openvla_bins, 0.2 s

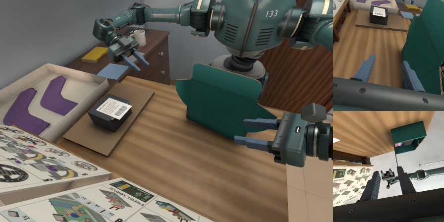R -92 -164 611, 73 69 -5, 60 -60 53, 36. L 197 51 411, -68 -4 73, 60 -60 53, 55. Base. Camera 526, -5 -69 -73

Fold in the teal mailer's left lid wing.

128 128 128 128 128 128 84 128 128 128 128 128 128 128 123 151 131
